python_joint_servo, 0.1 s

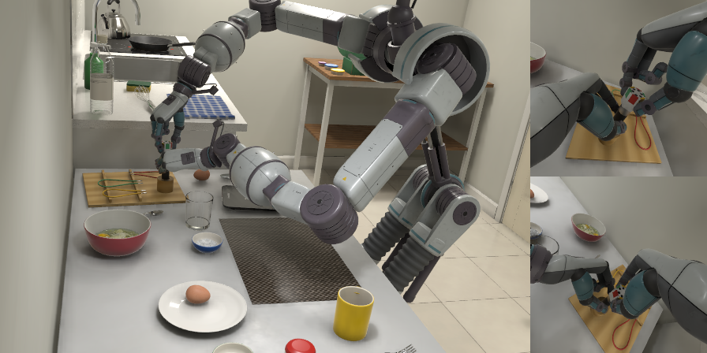R joints 119 53 -117 106 69 -34 32, 732 -184 161, -2 1 -100, 83 55 -1, 13, tips 21 34 153, 23 81 155, 9 55 80. L joints 64 23 -71 101 -3 -51 126, 731 -179 94, 29 -77 -57, -94 -35 0, 7, tips 22 -38 153, 24 -74 155, 9 -56 78. Torso joints 482. Base. Camera 853 1611 808, -23 -90 -37, -97 20 11
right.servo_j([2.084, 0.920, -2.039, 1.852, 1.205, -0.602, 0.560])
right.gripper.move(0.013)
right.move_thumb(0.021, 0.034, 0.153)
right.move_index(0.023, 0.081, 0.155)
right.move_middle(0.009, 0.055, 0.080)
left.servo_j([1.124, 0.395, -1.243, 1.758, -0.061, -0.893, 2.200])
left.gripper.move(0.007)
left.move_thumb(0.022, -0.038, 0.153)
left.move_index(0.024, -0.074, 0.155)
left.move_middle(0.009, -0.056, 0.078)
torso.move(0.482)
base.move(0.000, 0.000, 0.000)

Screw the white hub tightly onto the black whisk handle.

right.servo_j([1.974, 0.931, -1.903, 1.910, 0.935, -0.808, 0.956])
right.gripper.move(0.000)
right.move_thumb(0.023, 0.054, 0.147)
right.move_index(0.026, 0.060, 0.149)
right.move_middle(0.009, 0.055, 0.079)
left.servo_j([1.122, 0.396, -1.242, 1.755, -0.062, -0.891, 2.202])
left.gripper.move(0.000)
left.move_thumb(0.026, -0.071, 0.140)
left.move_index(0.031, -0.040, 0.139)
torso.move(0.483)
